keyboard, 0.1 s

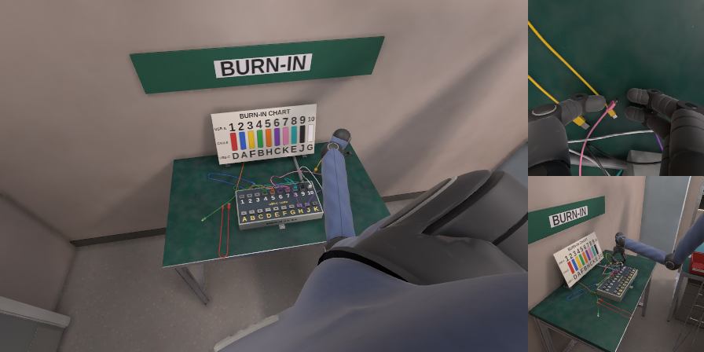R 327 947 780, 0 100 1, 25 1 -97, 31, tips 0 -27 159, 15 26 160, -15 26 160. Base. Head -35 50. Camera 952, 0 77 64, 100 0 0

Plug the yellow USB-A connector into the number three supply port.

> a2 s7 x1
